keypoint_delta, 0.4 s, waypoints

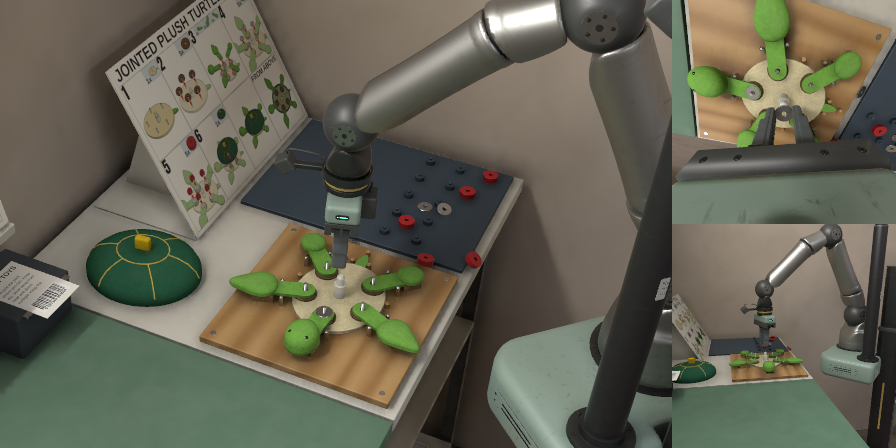R 71 1016 1260, 0 100 0, 8 0 100, 22. Base. Camera 1104, 4 61 79, 100 -6 0

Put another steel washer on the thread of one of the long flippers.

R537520461502500521499500477 B500500500
